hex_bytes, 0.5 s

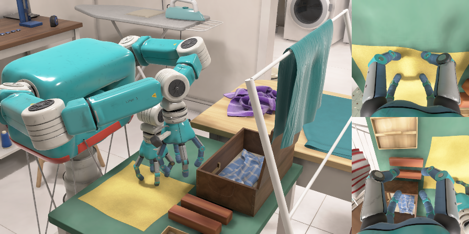R 8 568 889, 11 99 -8, -20 10 98, 62, tips 0 -38 123, 38 0 123, 0 38 123, -38 0 123. L -75 725 1080, -1 100 -1, 98 1 21, 63, tips 0 37 123, 34 0 123, 0 -39 123, -39 0 123. Base. Camera 737, -1 44 90, 100 1 0

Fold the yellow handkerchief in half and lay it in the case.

80080080080080080082B800800800800800800800800800800800800A6FA878068038017F18568008008008338008028008137F0800800805800800800
